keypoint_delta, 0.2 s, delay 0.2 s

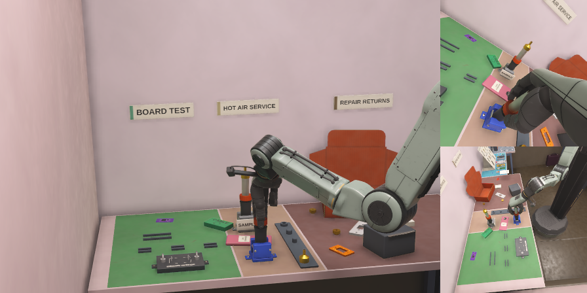R 101 612 1589, -1 100 0, 8 0 100, 31, tips 18 29 149, 31 79 150, 9 80 150, -13 52 68. Camera 733, -1 24 97, 100 2 0

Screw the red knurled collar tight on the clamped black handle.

R498500501483500521522501475t504519496i499492498m499490496r500500500
